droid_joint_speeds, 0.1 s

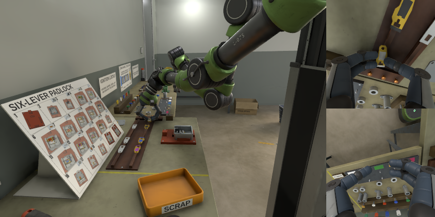R joints 47 9 122 -32 -102 -141, 331 -571 107, 0 0 -100, 17 98 0, 34, tips 0 -26 130, 12 25 131, -12 25 131. L joints -59 49 39 -39 -79 -100, 479 -322 14, 0 0 -100, 96 27 0, 11, tips 0 15 128, 12 -13 130, -12 -13 130. Torso joints 612. Base. Camera 330 602 372, 8 -95 -30, -100 -8 -2

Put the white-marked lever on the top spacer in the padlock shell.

[0.00, 0.00, 0.00, 0.00, 0.00, 0.00, 0.73, 0.000, 0.000, 0.000, 0.000, 0.000, 0.000, 0.000, 0.000, 0.000, 0.00, -0.03, 0.20, 0.02, -0.13, -0.10, 1.00, 0.000, 0.000, 0.000, 0.000, 0.000, 0.000, 0.000, 0.000, 0.000, 0.000, 0.000, 0.000, 0.00]
